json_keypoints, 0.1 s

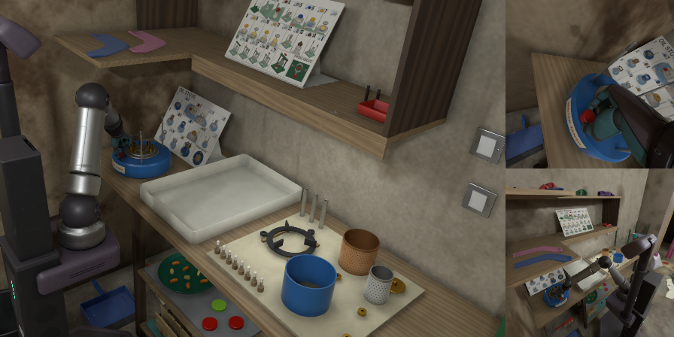R 426 492 87, 0 0 -100, 71 70 0, 12, tips 12 28 124, 15 66 125, 7 44 64, -10 42 56, -22 41 51. Base. Camera -363 -1188 1008, 61 64 -46, 75 -65 9
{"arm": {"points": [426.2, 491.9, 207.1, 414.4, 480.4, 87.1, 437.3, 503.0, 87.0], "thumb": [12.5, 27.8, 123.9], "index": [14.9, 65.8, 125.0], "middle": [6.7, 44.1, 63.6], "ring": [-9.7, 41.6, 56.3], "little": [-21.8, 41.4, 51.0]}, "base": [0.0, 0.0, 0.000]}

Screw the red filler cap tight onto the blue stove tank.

{"arm": {"points": [428.2, 490.1, 207.0, 419.8, 483.6, 87.1, 435.6, 495.9, 87.0], "thumb": [18.5, 56.5, 112.6], "index": [20.6, 36.0, 112.4], "middle": [6.7, 44.3, 63.3], "ring": [-10.7, 43.6, 55.3], "little": [-21.6, 41.5, 50.6]}, "base": [-0.1, 0.1, 0.000]}
